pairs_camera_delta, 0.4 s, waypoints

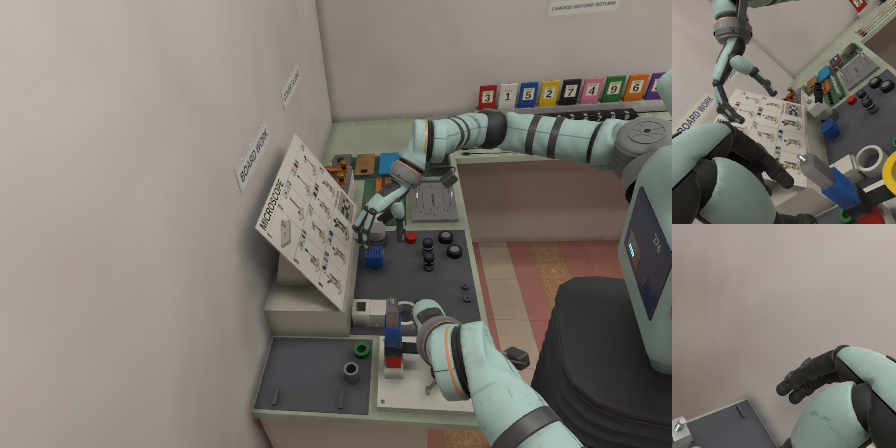R 89 30 798, 4 92 39, -94 17 -29, 59, tips 13 4 106, 18 74 106, 3 77 105. L 140 174 652, 6 59 80, 24 77 -59, 15, tips 13 -20 104, 12 -59 105, 6 -36 62. Base. Camera 1681, -12 -78 -62

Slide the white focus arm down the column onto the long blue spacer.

R: position x=-17 y=-34 z=+57 rotation rx=+5.1 ry=-14.9 rz=-5.2 grip=+1 thumb thumb_x=+0 thumb_y=-2 thumb_z=-1 index index_x=+0 index_y=+3 index_z=+0 middle middle_x=+0 middle_y=+0 middle_z=+0 | L: position x=+0 y=-1 z=+0 rotation rx=-0.1 ry=+0.0 rz=+0.0 thumb thumb_x=+0 thumb_y=+0 thumb_z=+0 index index_x=+0 index_y=+0 index_z=+0 middle middle_x=+0 middle_y=+0 middle_z=+0 | base forward=+0 left=+0 turn_left=+0.0
